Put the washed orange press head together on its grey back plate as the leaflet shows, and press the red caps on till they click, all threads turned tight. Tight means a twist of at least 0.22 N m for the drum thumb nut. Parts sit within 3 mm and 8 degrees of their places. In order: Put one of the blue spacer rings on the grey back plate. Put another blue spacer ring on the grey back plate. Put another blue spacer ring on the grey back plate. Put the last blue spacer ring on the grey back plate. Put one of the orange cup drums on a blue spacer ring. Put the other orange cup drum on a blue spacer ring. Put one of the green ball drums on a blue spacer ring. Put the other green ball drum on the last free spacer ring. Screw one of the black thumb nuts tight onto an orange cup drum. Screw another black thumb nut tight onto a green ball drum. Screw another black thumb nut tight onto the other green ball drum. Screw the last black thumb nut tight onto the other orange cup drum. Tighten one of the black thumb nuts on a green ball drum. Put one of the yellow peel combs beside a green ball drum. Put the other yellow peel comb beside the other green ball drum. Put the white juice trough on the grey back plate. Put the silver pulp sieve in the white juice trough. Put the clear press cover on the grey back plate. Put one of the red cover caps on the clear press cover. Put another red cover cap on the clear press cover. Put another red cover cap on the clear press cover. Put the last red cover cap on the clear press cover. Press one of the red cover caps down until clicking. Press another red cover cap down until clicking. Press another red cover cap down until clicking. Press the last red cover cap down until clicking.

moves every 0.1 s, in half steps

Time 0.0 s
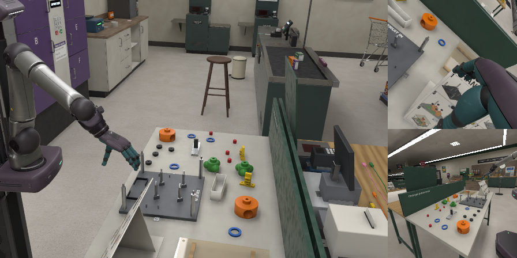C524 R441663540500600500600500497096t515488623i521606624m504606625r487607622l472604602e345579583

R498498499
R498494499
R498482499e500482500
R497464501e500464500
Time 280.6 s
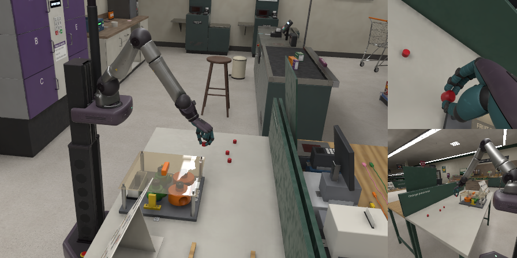C524 R520699663500600500597500475015t515530624i523559625m506560625r490542556l478542551e440577679

R481480376
R483486389500506500500e482510460
R488496412e490514465
R492510442e497518468
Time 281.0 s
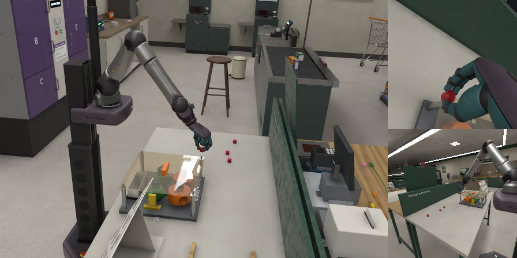C524 R517697644500600500596500471015t515530624i523559625m506560625r490542556l478542551e436579672

R496516467e500518472
R496514486
hold
hold
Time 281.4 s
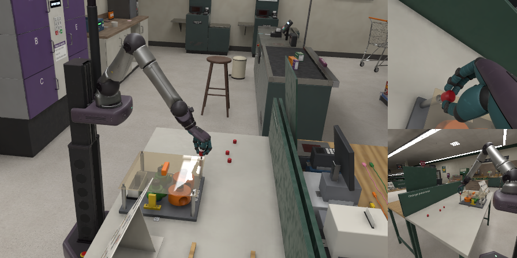C524 R517699640500600500596500471015t515530624i523559625m506560625r490542556l478542551e436581668

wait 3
R498500503
hold
hold
R498498503
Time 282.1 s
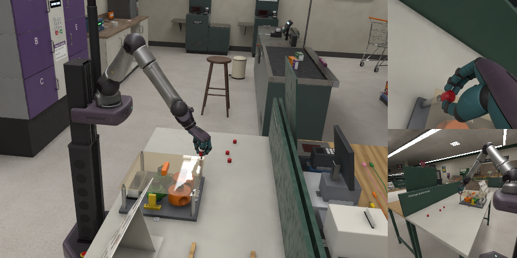C524 R517700640500600500596500471015t515530624i523559625m506560625r490542556l478542551e436581668

hold
hold
hold
R499502502
R499506502499500502500
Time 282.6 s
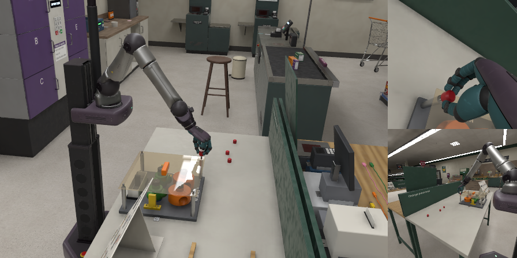C524 R517700640500600500596500471015t515530624i523559625m506560625r490542556l478542551e436581668

R499510502
R500514500
R500514500
R498514499
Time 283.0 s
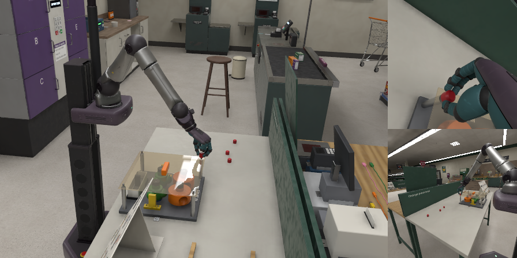C524 R517702640499600500596501471015t515530624i523559625m506560625r490542556l478542551e438583668

R497510501
R497508501
hold
hold
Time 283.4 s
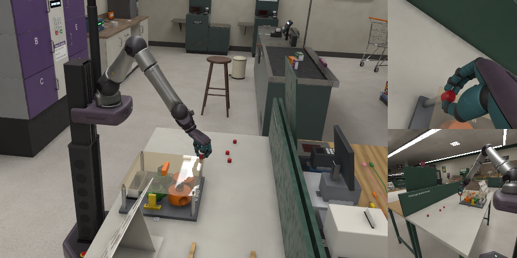C524 R517704640499600500596501471014t515530624i523559625m506560625r490542556l478542551e438584666

hold
Rt501510498i500496499m499496499r500501500
R497500501500498500500t500503500i500499500m500498500
Rt500499500i500501500m500501500r500499500
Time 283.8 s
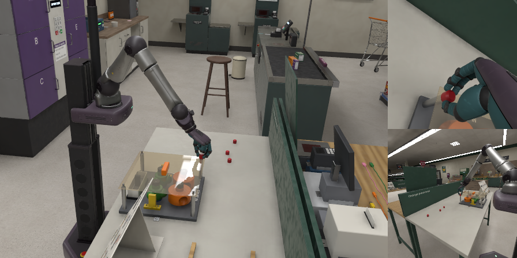C524 R517703640499600500596501472016t515529625i524560625m506560625r490543556l478542551e438584666

R497500501500500500500t500497500i499503500m501503500r500499500
Rt500495500i500505500m500505500
R498498503500500500500t500486500i500516500m500516500r500499504l500498504
R506490510t500490500m500514500l500499503
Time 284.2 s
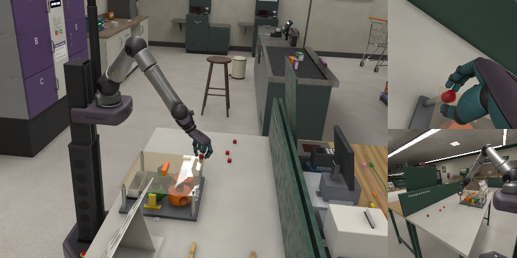C524 R517704640499600500596501471028t515523625i524566626m506567625r490541557l478541552e438584666

R513484521t500494500i500510500m500509500r500499507l501498506
R531494543498492499500i500502500
R545510563500486500500r500500504l500500503
R561528583500476500500l500500502
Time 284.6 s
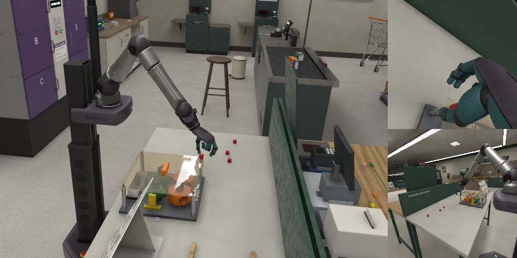C524 R523704647499600500597501476044t515517625i524575625m506576625r490540564l478540558e441584670

R569538593500472500500r500500502l500500502
R574542600501468498500
R575544603501468498500
R575546603501466498500
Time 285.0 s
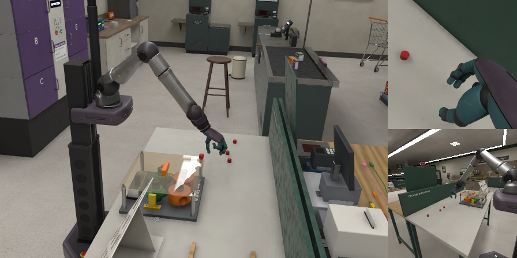C524 R536711664499600500600501495044t515517625i524575625m506576625r490540566l478539559e450591672

R574546600501466498500
R574548600501466498500
R572550596501468498500
R566550591501472498500
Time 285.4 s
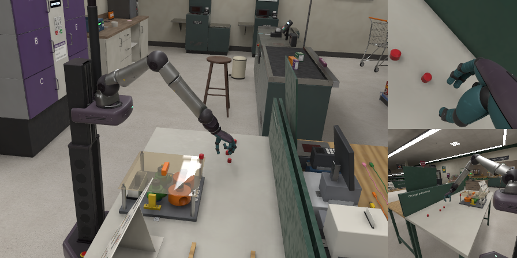C524 R549720681499600500599501515044t515517625i524575625m506576625r490540566l478539559e461601675

R558548579501478498500
R542546559500486500500
R525542537
R511530518
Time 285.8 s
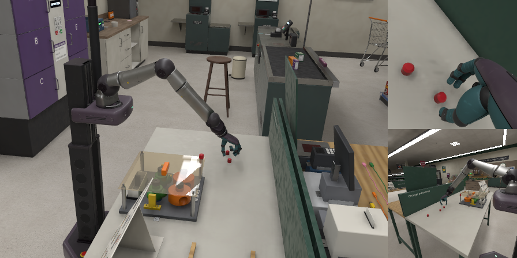C524 R556728691499600500597501523044t515517625i524575625m506576625r490540566l478539559e468611681

R502514504499500497500
R500502500
hold
hold
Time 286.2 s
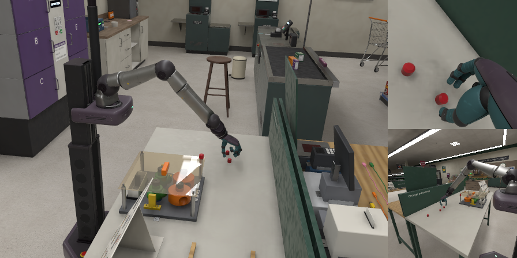C524 R557729691500600500597500523044t515517625i524575625m506576625r490540566l478539559e469613680

R498514499t500507500i500495500m500495500
R498526499500498500500
R498536499t500507499i500495500m500495500
R498532499500500500500t500506499i500495500m500495500
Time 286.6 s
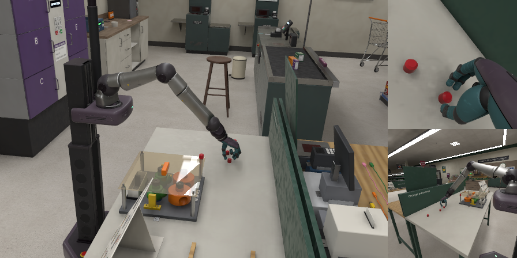C524 R557732691500600500597500523032t515524625i524571625m506571625r490540566l478539559e470616679

R498522499t500505500i500495500m500495500
R498510499500500500500i500495500m500495500
Rt500504500i500495500m500495500
R497500501500500500500t500505500i500495500m500495500
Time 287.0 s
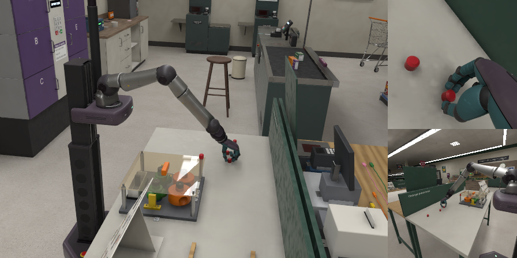C524 R557735691500600500597500523020t515529625i524564626m506564625r490540566l478539559e471619679

Rt500505500i500494500m500495500
Rt500500499i500494500m500497500
Rt500504499i500498499m500498499
Rt501511497i499497498m500496498r500500498l500500499
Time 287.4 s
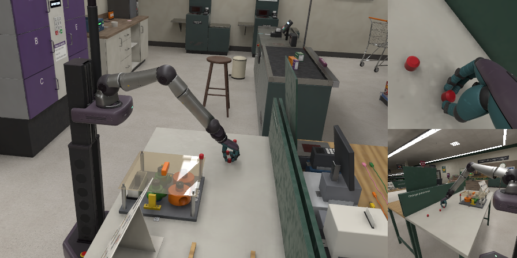C524 R557735691500600500597500523017t515529625i524560626m506562626r490540566l478539559e471619679

Rt502516496i499496498m500495498r500500497l501500497
Rt502514496
R497490498i499494498m499494497r500500497l501501497
R497474498r500500497l501500498
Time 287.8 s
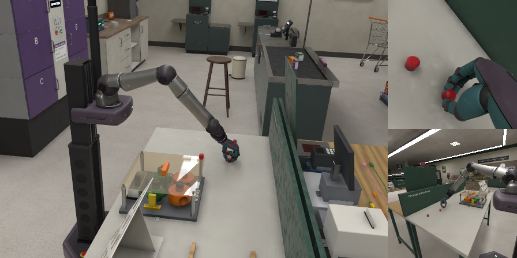C524 R557735691500600500597500523014t515532624i524561625m506562625r490540562l479540556e471618679

R493454484501502498500t501511497l500500498
R487440467500506500500m500494498r500500497l500500498
R476432438500512500500
R465432413500520500500t501512496r500501497l500501498
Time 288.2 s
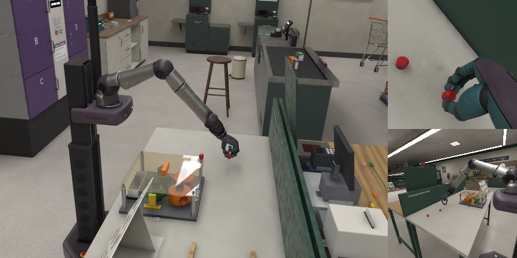C524 R554725684500600500598500519014t515532624i524561625m506562625r491540559l479540553e467611678

R457438390500526500500
R452446378500530500500e458448473
R451452373500532500500r499501499l500501499
R449458372500534500500
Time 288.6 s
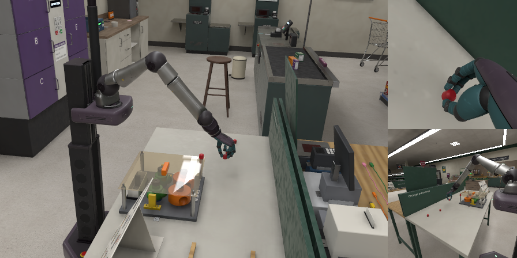C524 R546716664500600500600500501014t515532624i524561625m506562625r490542557l478541552e459602673

R447462371500536500500
R447464371500536500500r500501499l500501499
R447466371500534500500
R449466372500534500500
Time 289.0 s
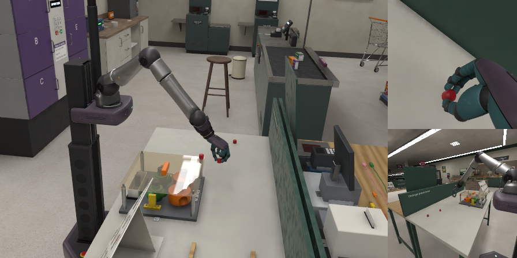C524 R538710642500600500598500481014t515532624i524561625m506562625r490542556l478542551e453596668

R448466369499534502500
R450466370499534502500
R450466370500534500500
R449468372500534500500
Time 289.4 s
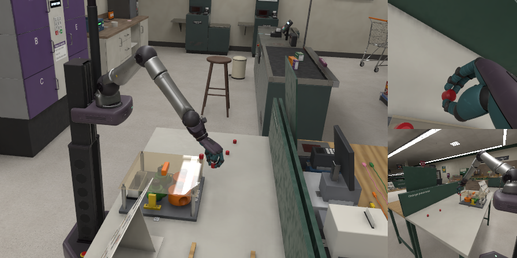C524 R529705620500600500592500461014t515532624i524561625m506562625r490542556l478542551e449594666

R447468371500534500500
R449468372500534500500e503510495
R447470371498534499500
R448470369497534501500
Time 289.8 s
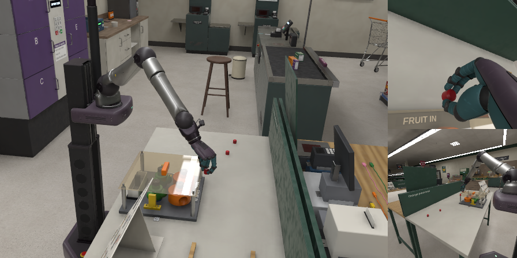C524 R520700597500600501583500444014t515532624i524561625m506562625r490542556l478542551e448595664

R447472371497534501500
R449476372500532500500
R452482378500528500500
R455490389500520500500t500512497
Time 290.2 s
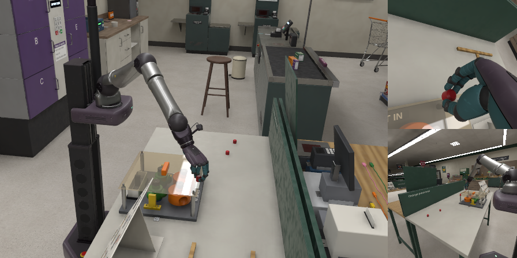C524 R513697578500600501572500431014t515532624i524561625m506562625r490542556l478542551e449601659

R465502413
R475518444
R485522470498502499500
R493516489
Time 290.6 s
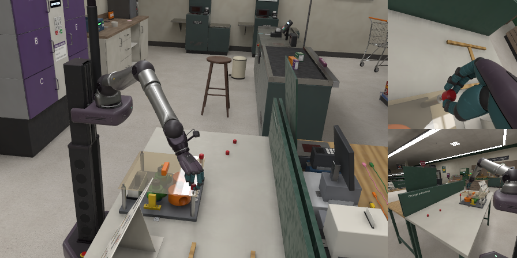C524 R508699565500600500569500427014t514532624i524560625m506562625r490542556l478542551e448608653

hold
R498500503
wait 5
R500496504
hold
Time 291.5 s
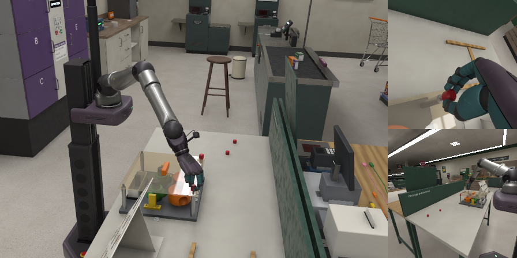C524 R508699566500600500568500427014t514532624i524560625m506562625r490542556l478542551e448608653

hold
hold
R498502503499500502500
R497506505
R499512506
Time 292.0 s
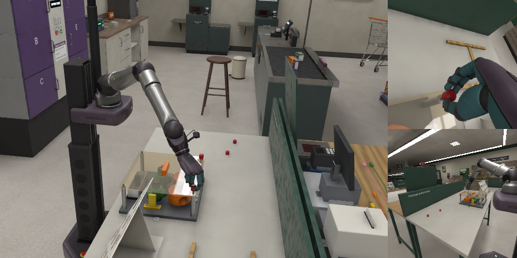C524 R508700566500600500568500427014t514532624i524560625m506562625r490542556l478542551e448608653

R498514503499500502500
R498516503
R499514502
R499510502
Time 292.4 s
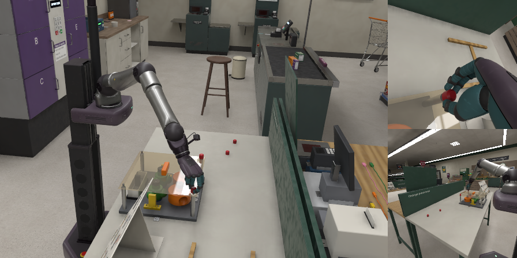C524 R508703566499600499568501427014t514532624i524560625m506562625r490542556l478542551e449610653

R499506502
hold
hold
hold
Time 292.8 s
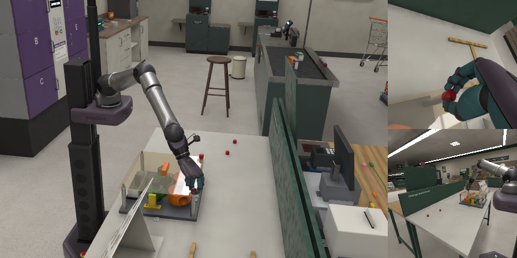C524 R508704566499600499568500427014t514532624i524560625m506562625r490542556l478542551e449611652

Rt501506499i499497500m500497499
R496498502500498500500t501500500i500499500m500499500
Rt500498500i500502500m500502500
R496498502500500500500t500496500i500504500m500504500
Rt500490500i500511500m500511500r500499502l500499501
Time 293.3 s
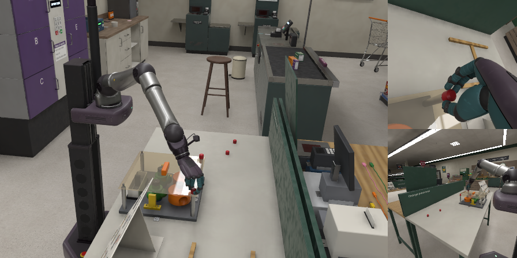C524 R508704566499600500569501428019t514529625i524563625m506565625r490542556l478542551e449610652

R500494504500500500500t500487500i500514500m500513500r500497503l501498504
R500478507t500491500i500510500m500509500r500498506l500499503
R505462515500500500500m500503500r500499504l501498505
R520456537500502500500t501499500r500500503l500500503
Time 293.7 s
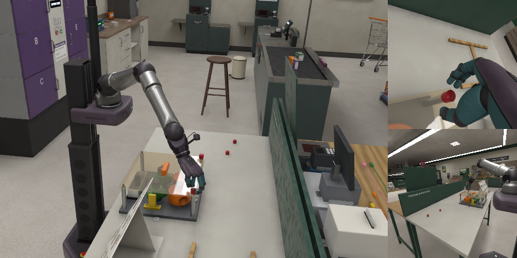C524 R508701567498600500569501427043t514518625i524575626m506576626r490540561l478540555e449609653

R538460563500504500500r500500502l500500503
R554476591500506500500r500500502l500500502
R564488606500508500500r500500502
R568502615500508500500r500500502
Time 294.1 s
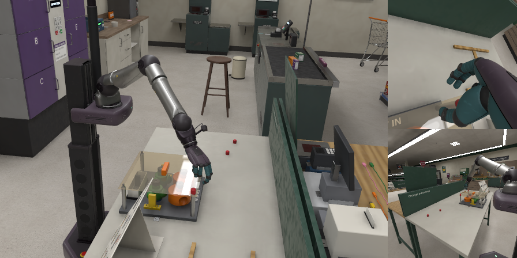C524 R515697577499600500567501426043t515518625i524575626m506576626r490540564l478540558e454603664

R569510618500508500500r500500502l500500501e561498599
R569516618500508500500
R569520618500510500500l500499501
R566522618500510500500
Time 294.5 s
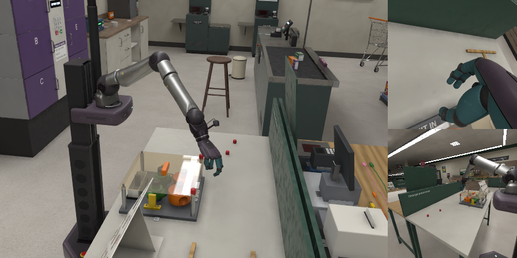C524 R529699599499600500563501422043t515518625i524575626m506576626r490540566l478540559e464603680

R563524619500510500500
R558524621498510499500l501500500
R555524621498510499500
R548526625500510500500
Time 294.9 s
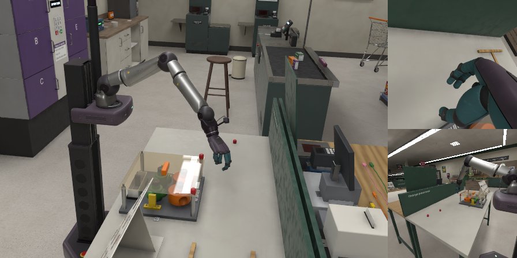C524 R540704619499600500558500418043t515518625i524575626m506576626r490540566l479539559e472608699

R547524626500508500500
R540526627500508500500
R537524629500508500500
R529524630500510500500
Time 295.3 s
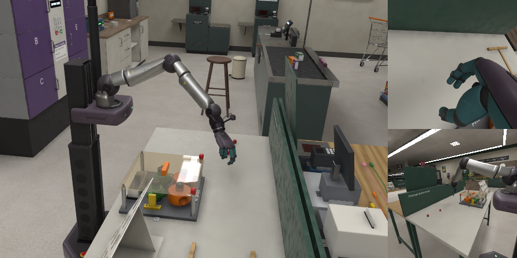C524 R547707638499600500554500416043t515518625i524575626m506576626r490540566l479539559e475614717

R526524632500510500500e497548609
R521524632501510498500e491550608
R517524632501510498500
R512524631500510500500
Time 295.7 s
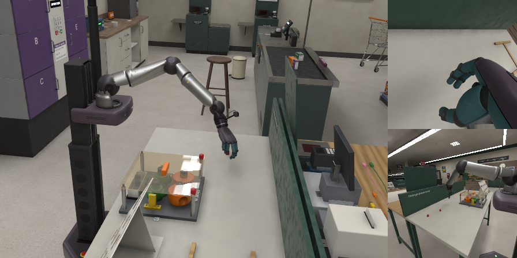C524 R552712663500600500548500413043t515518625i524575626m506576626r490540566l479539559e474621736

R507524633500510500500
R505526632500510500500
R505528632500508500500
R505530632500508500500
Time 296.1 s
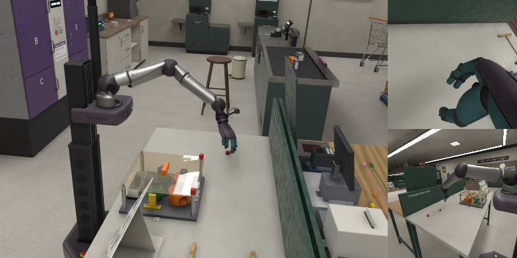C524 R554716683500600500544500410043t515518625i524575626m506576626r490540566l479539559e470629751

R504530629500508500500
R503534619
R502536605
R501540574
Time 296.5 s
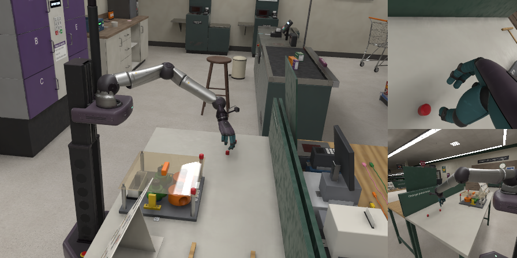C524 R555723707500600499540499408043t515518625i524575626m506576626r490540566l479539559e465636761

R500542548502502501500
R500532521
hold
R498504499501500498500
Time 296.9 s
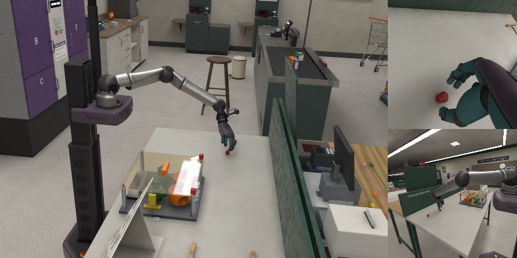C524 R556729714499600500539500408043t515518625i524575626m506576626r490540566l479539559e465641762

R497498498
hold
hold
R498512499t500506500i500495500m500495500
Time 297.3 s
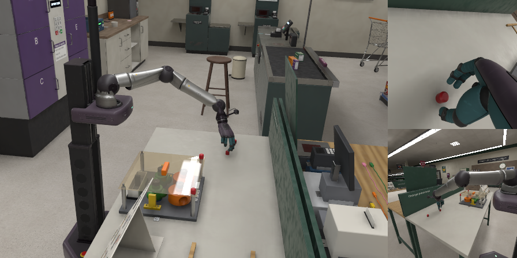C524 R556729714500600500539500408043t515518625i524575626m506576626r490540566l479539559e464641762

R499526497e503526499
R498536496t500506500i500494500m500494500
R498532496500498500500t500505500i500494500m500494500
R497522498t500505500i500494500m500494500
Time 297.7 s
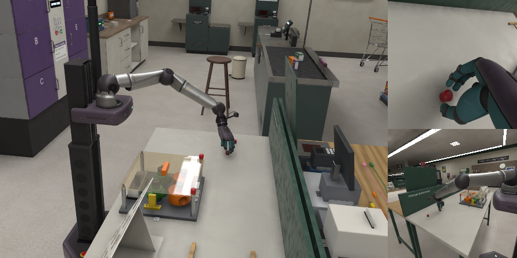C524 R556734714500600500539500408029t515524625i524569626m506569626r490540566l479539559e465645762

R498512499500500500500t500505500i500494500m500494500
Rt500505500i500494500m500494500
Rt500505500i500494500m500494500
Rt500505500i500494500m500494500
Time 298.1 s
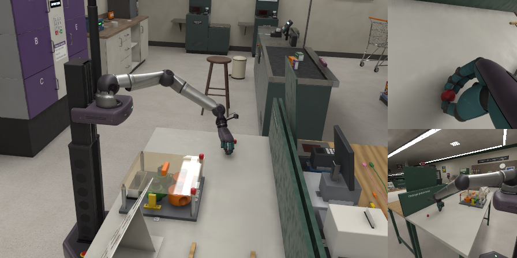C524 R556735714500600500539500408018t515529625i524562626m506562626r490540566l479539559e465646761

Rt500503499i500498499m500499499
Rt500509497i499497498m500497498r500500499l500500499
Rt501516494i499494497m500494496r500500497l500500497
Rt502519494i498492497m500492496
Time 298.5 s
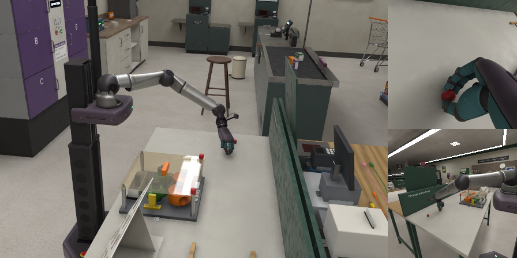C524 R556735714500600500539500408015t515531624i524561625m506561625r490540565l479539558e465646761

Rr500500497l501500497
R496498495t501517495m499492497r500500497l501501498
R497498494l501501498
Rr500500497l500500498
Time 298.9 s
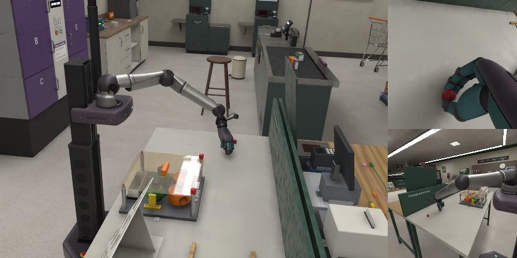C524 R556735713500600500539500408014t515532624i523561625m506561625r490540561l479540555e465646761

hold
Rt502516495r500501497l500500498
hold
hold
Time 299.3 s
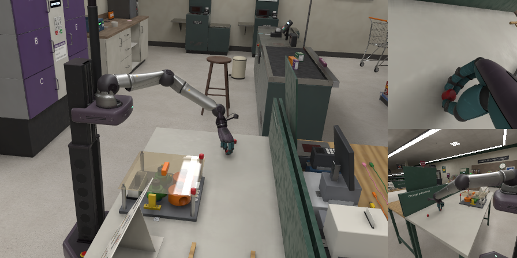C524 R556735713500600500539500408014t515532624i523561625m506561625r490541558l479540553e465646761

R495484497r499501499l500501499
R490470494
R470458483500496500500
R449456468500494500500r500501499l500501499
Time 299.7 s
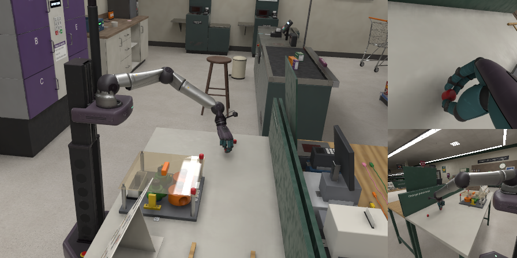C524 R553731712500600500540500408014t515532624i523561625m506561625r490541557l478541552e464643763

R423454454500486500500
R404454443500478500500
R392456436500470500500
R386458433500468500500
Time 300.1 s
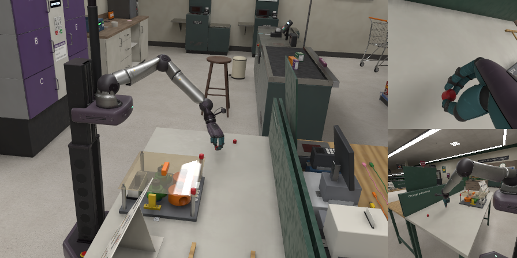C524 R538723702500600500552500415014t515532624i523561625m506561625r490542556l478542551e459626766

R385460432500466500500
R383460431499466502500
R383460431499466502500
R383460431499466502500
